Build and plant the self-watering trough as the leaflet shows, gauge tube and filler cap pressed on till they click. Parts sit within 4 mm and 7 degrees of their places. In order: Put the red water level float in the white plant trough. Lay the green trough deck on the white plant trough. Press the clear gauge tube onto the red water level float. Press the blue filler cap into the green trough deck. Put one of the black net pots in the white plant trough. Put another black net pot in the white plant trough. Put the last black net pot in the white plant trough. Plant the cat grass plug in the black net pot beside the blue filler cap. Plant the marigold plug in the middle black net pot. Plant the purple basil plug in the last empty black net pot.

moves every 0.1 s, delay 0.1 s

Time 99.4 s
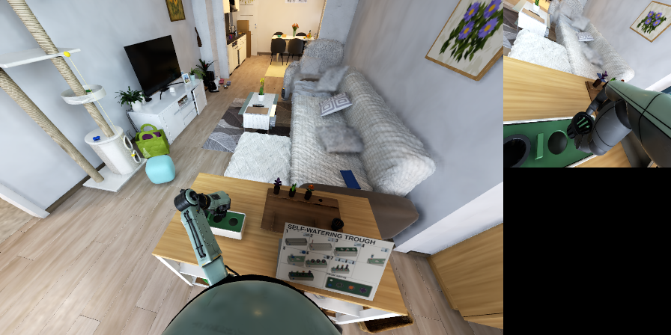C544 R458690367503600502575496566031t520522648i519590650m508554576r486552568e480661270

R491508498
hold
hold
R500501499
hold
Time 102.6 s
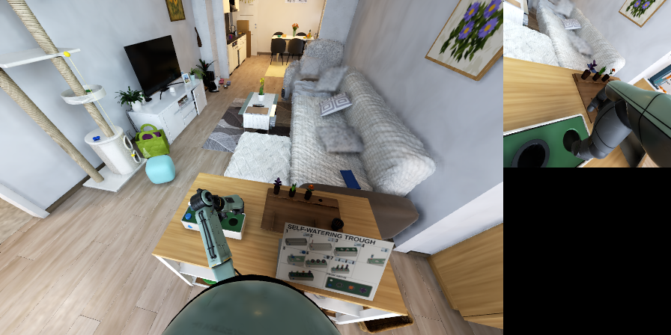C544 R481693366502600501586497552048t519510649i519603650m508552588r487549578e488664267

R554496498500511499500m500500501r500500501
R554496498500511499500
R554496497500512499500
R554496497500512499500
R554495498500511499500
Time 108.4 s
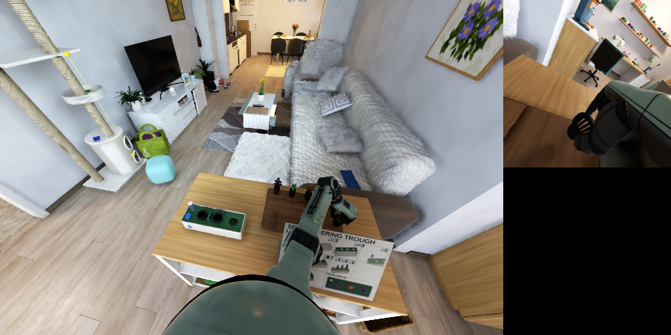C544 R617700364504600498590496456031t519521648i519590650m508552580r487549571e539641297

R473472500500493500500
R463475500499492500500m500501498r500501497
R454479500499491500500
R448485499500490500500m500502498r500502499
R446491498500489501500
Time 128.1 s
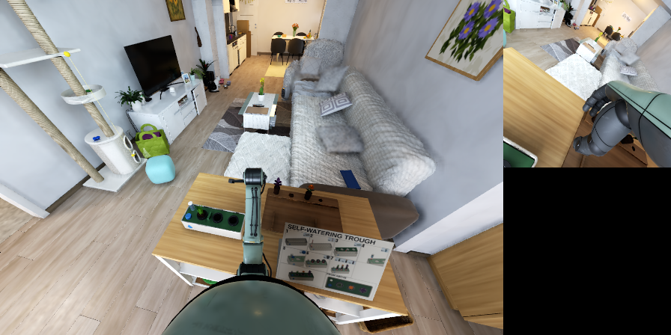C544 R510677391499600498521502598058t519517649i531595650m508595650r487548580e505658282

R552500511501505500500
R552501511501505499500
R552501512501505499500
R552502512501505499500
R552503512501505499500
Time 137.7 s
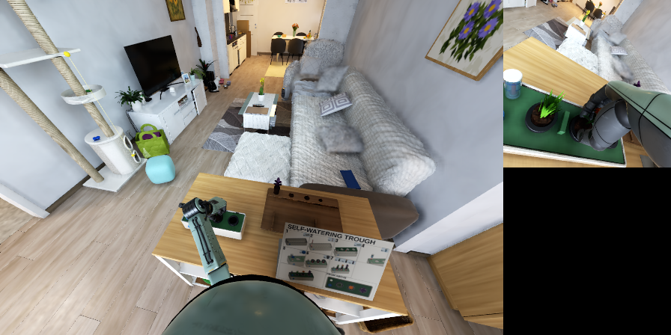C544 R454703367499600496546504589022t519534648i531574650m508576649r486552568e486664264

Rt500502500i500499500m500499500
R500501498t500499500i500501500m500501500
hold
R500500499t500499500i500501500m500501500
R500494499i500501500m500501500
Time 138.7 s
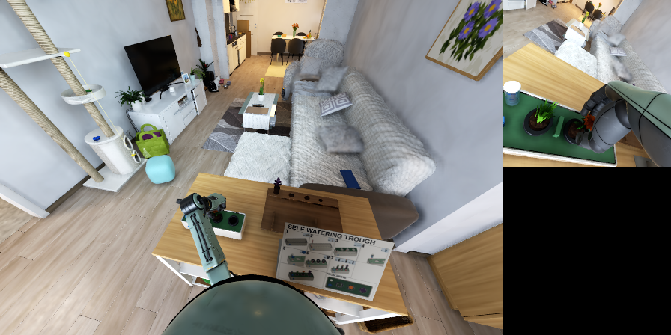C544 R454691367499600496546504589042t519524649i531585650m508586650r487551572e484663268

R508473503m500507500r500499505
R517481509t500498500r500498505
R529484515500501499500
R538484520
R542485522501501500500
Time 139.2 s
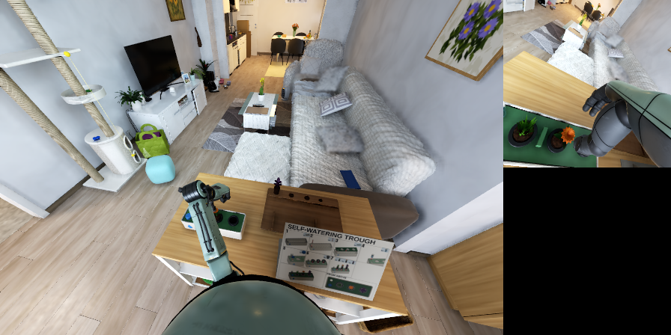C544 R462679372500600496547504588058t519518649i531595650m508595650r487549579e484661273

R544487523501502500500
R544491524501502500500
R544496524501502499500
R544498524501502499500
R544499525
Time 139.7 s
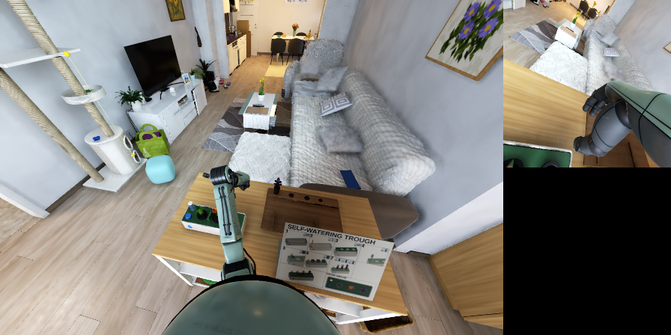C544 R488673387500600496550503587058t519518649i531595650m508595650r487548579e493657285

R543499525502501500500
R543500525502502500500
R543501525
R543502526501502499500
R543505526502502499500
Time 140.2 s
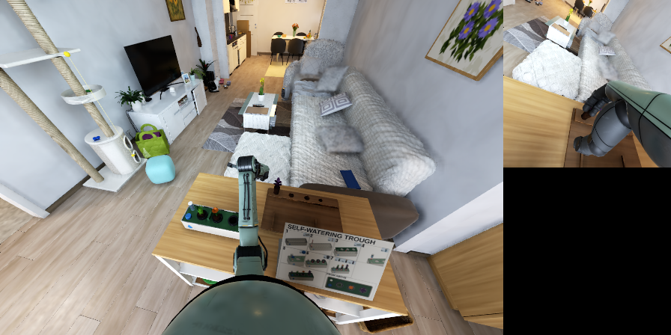C544 R510673401499600497551503586058t519518649i531595650m508595650r487548579e500652293

R541508526
R540512526502502500500
R539515525
R534520521502502499500
R528522517
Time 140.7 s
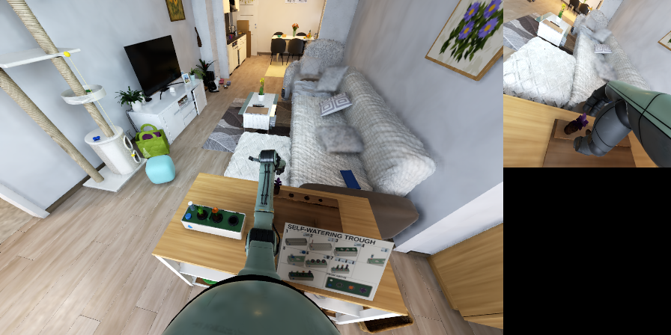C544 R533678416499600498554502584058t519518649i531595650m508595650r487548579e511644304

R516519510
R506514503
R500508499
hold
hold
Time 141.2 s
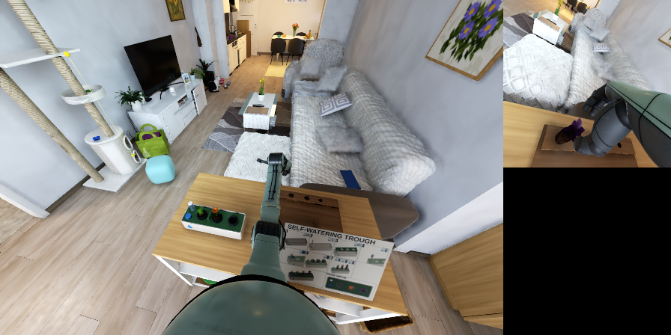C544 R542687422500600499555501583058t519518649i531595650m508595650r487548579e514641307

hold
R499507498500501500500
R499516498
R499528498
R500537498
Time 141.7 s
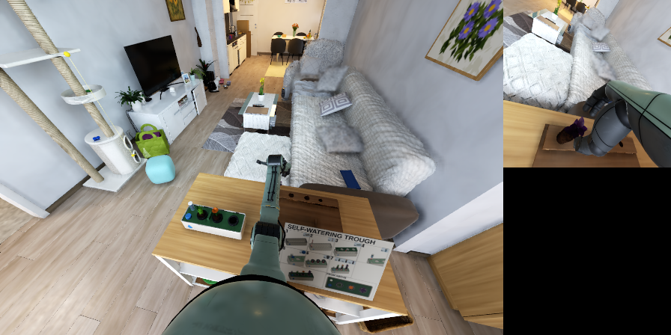C544 R542690422500600499556500583058t519518649i531595650m508595650r487548579e514641306

R500540497501500500500
R500536496
R500526496
R500515497
R500506497
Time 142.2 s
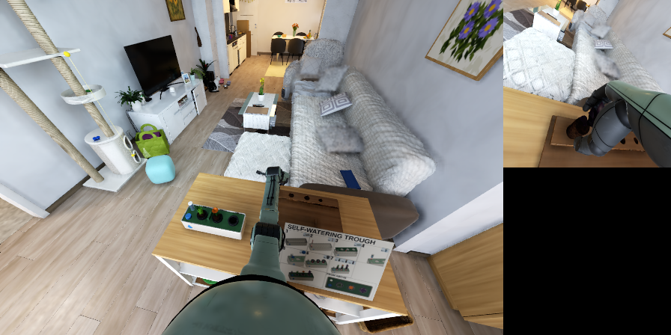C544 R541710422500600500556500583058t519518649i531595650m508595650r487548579e514641306

hold
hold
hold
R500500497t500503500i500498500m500498500
Rt500506500i500494500m500495500
R500500497m500495500
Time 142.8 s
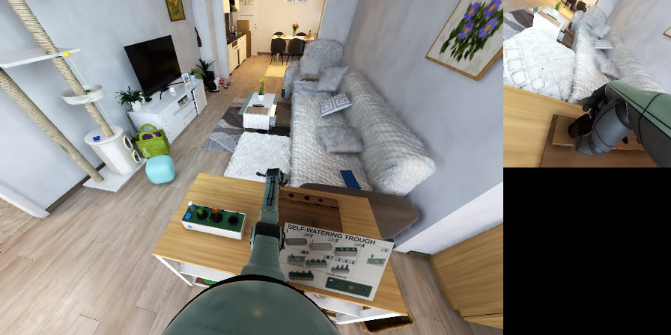C544 R541711422500600500556500583053t519520649i531593650m508593650r487548579e514641306

Rt500505500i500494500m500495500
Rt500504500i500494500m500495500
Rt500504500i500494500m500495500
Rt500504500i500494500m500495500
Rt500504500i500494500m500495500
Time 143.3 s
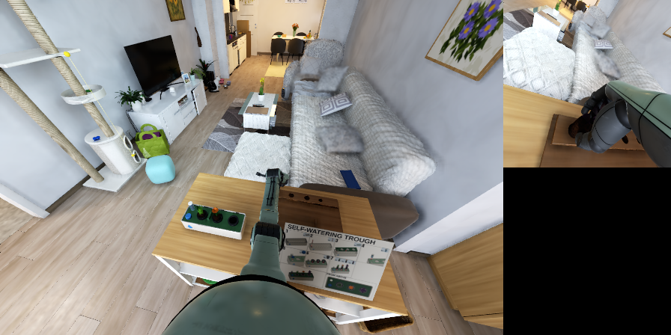C544 R541711422500600500556500583039t519526649i531584650m508586650r487548579e514641306

Rt500504500i500494500m500495500
Rt500505500i500496500m500495500
Rt500500499i500499500m500498500
Rt501505499i499496499m500499499
Rt501509498i499495498m500497498r500500497
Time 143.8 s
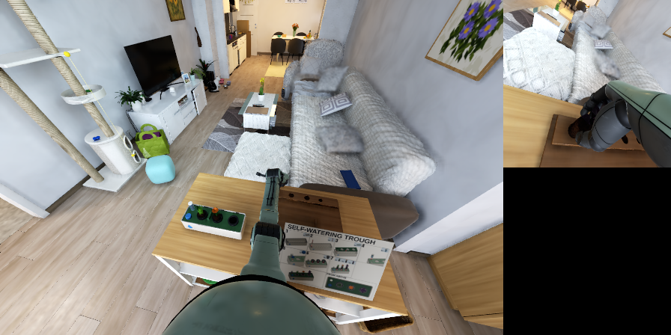C544 R542711422500600500556500583033t519528649i531580651m508581650r487548579e514641306

R500498497t501512498i499493498m500496498r500500496
R500493497
R499486497m500496499r500500497
R496477495r500500497
R492472491r500500497
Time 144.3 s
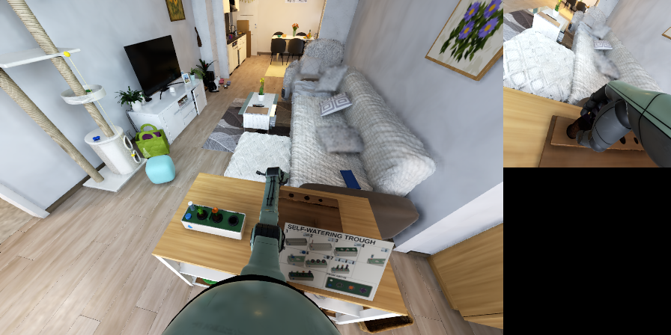C544 R541707422500600500556500583030t519530649i531578650m508580649r487548575e514642305

R485473485r500501497
R478477480r500501497
R473481475
R468483471r500501497
R464485468
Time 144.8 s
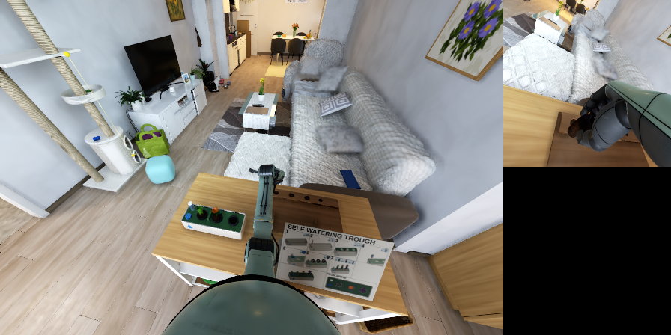C544 R530694412500600501556499583028t519531648i531578650m508579649r487549570e509650296

R463487466
R463488465t501509498i499494499m500496499r500502499
R462488466
R462488466
R463487466
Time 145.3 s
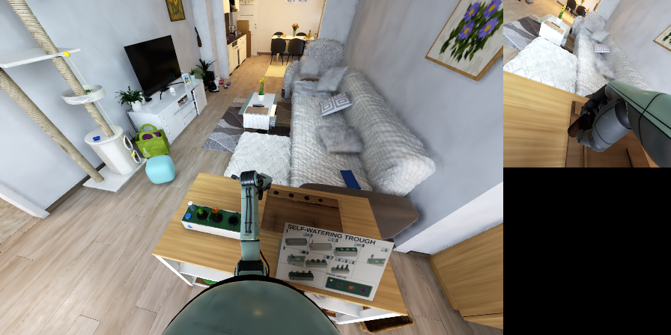C544 R510686393500600501556499583027t519532648i531577650m508579649r487552568e501659282

R463487466499499501500
R462488465
R462493465
R462501465
R463509467
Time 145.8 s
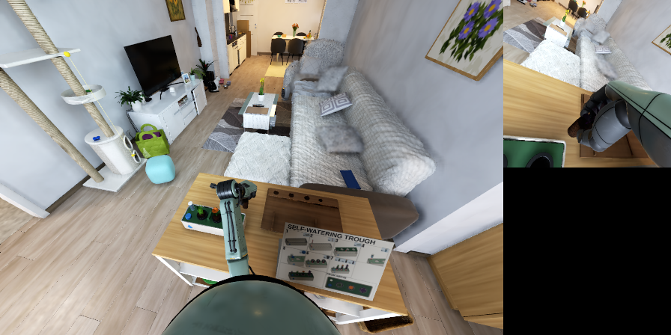C544 R488681373500600501555499583026t519533648i531577650m508578649r487552568e494664267

R467514470
R475515476
R485513485t500509498i500494498m500497499
R493510493
R497505497
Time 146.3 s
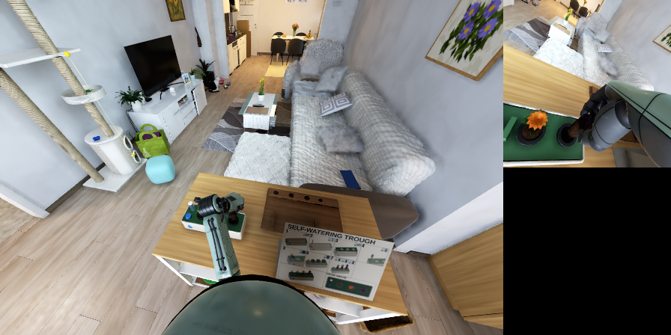C544 R477687363500600501555499583025t519533648i531576650m508578649r487552568e493666259

hold
hold
hold
Rt502508499m499497499
R499502499499500499500
R499505500498500499500
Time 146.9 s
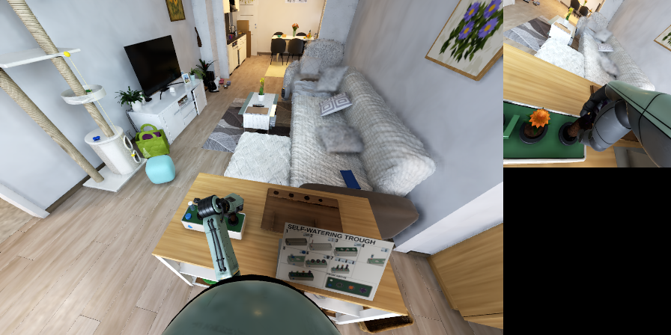C544 R476688362500600500555500583024t519533648i531576650m508577649r487552568e493666259

R499510500498499499500t502509498i499494499m500496499
R499519500
R499526499
R500528498
R500524498
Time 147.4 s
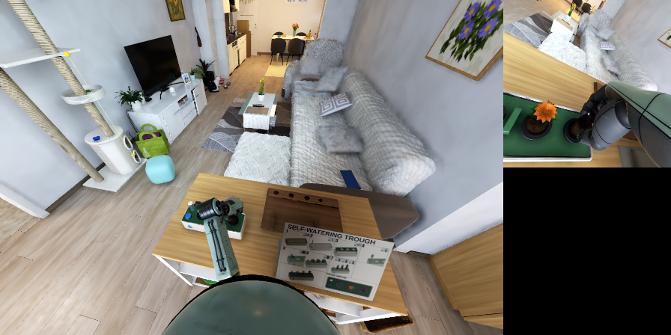C544 R476697363501600497555502584023t519534648i531576650m508577649r487552568e493667258

R500517498
R500509499
R500504499
hold
R500500498
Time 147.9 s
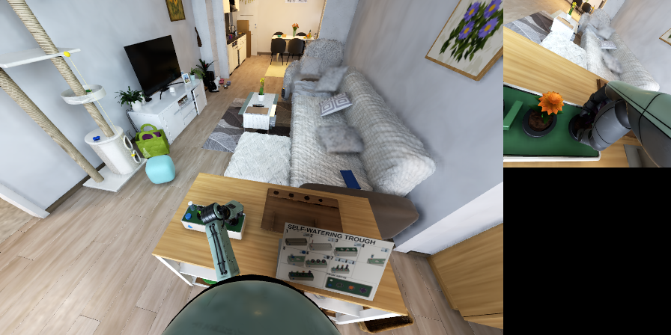C544 R476704363501600498555501584023t519534648i531576650m508577649r487552568e494667255

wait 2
Rt502507499m500498500
R500501499t501503500i500498500m500499500
Rt500499500i500501500m500501500
hold
R500495499t500499500i500501500
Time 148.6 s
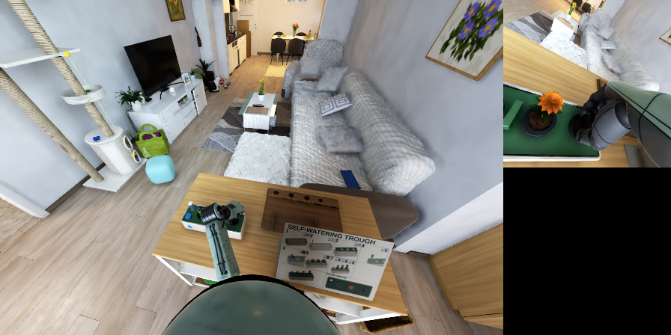C544 R476704363501600498555501584024t519533649i532576651m508577650r487552568e494667255

R500488498i500501500m500501500
R500478498t500498500i500503500m500503500
R500470499t500494500i500508500m500507500r500499503
R499464499t500490500i499511500m500510500r500497507
R500462498t500489500i499512499m500511500r500497508
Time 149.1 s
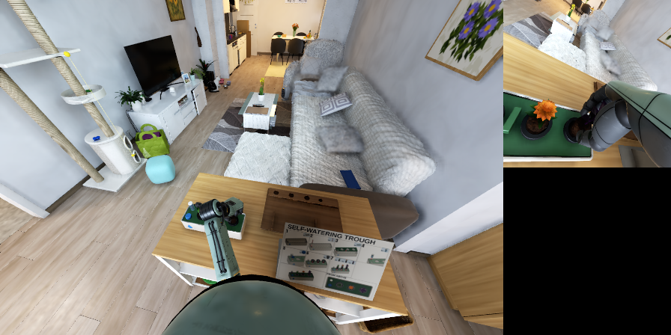C544 R476694363501600498555501584032t519530649i532580650m508581649r487552568e493667257

R501463492499500500500t500488500i499512499m500512500r500498507
R502465486t500489500i500511500m500512500r500499505
R504471478t500491500i500509500m500509500
R505477473t500496500r500500502
R504486477
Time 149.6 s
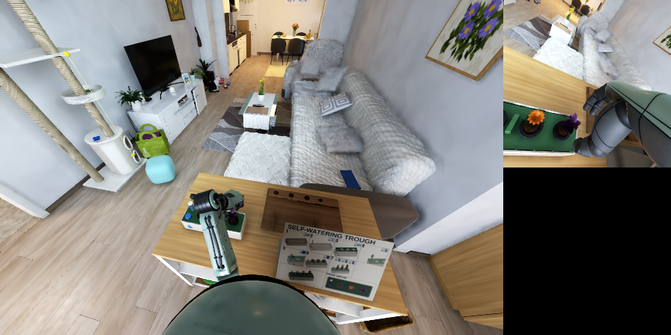C544 R478673355500600498555501584068t519512649i531599650m508600649r487548579e492666260

R502493485
R501498493
hold
hold
hold
